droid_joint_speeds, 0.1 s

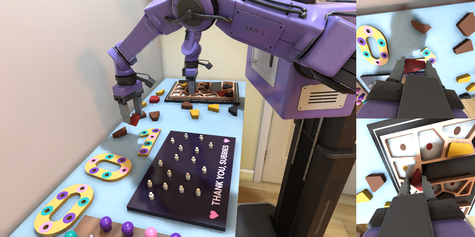R joints 148 21 -32 130 9 -14 -27, 309 -433 42, 0 -1 -100, -21 -98 1, 33. L joints 118 -18 35 62 -8 -70 32, 543 -64 108, 0 0 -100, -54 -84 0, 53. Torso joints 742. Base. Camera 369 630 473, 2 -87 -49, -100 1 -6

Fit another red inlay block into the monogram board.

[0.27, -0.23, -0.06, 0.12, 0.08, -0.26, 0.11, 0.65, 0.01, 0.01, 0.00, 0.02, 0.00, 0.01, 0.00, 0.54, 0.000, 0.000, 0.000, 0.00]
